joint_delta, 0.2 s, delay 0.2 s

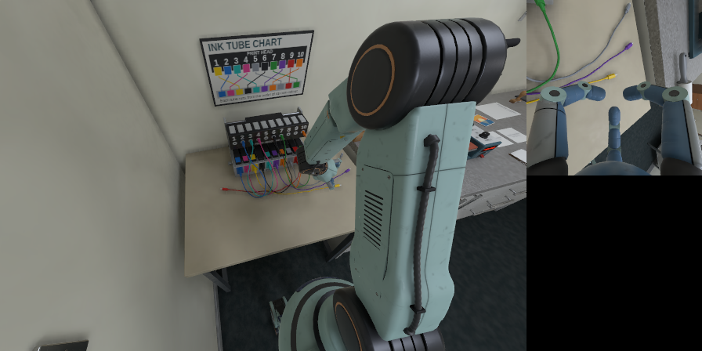R joints 5 24 128 93 -36 25, 427 -193 973, 22 -62 -75, -70 -64 32, 28, tips 0 -22 132, 19 11 133, -19 11 133. Torso joints 310. Base. Head -14 52. Camera 43 191 1556, 60 -15 -78, -25 -97 0

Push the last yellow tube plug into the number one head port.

R536599395636473477501t500500500i500500500m500500500 B500500500
